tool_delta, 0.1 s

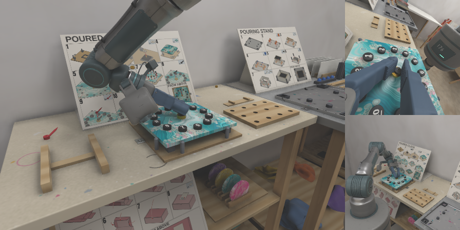R 28 223 566, 87 49 11, 20 -15 -97, 13. Base. Camera 280, -1 39 92, 100 2 0

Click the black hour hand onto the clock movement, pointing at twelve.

R499499501500500500515 B500500500
